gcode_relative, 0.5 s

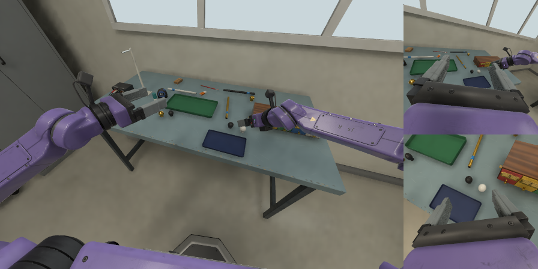R 614 -154 165, 65 28 -71, 40 -92 1, 94. L 470 204 348, 81 -58 -7, -58 -81 5, 94. Base. Camera 129 10 572, 67 8 -73, 12 -99 0

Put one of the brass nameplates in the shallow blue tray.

T1 G91 G1 X46.9 Y-59.5 Z-16.5 A1.7 B-3.1 C-23.0 S94.0
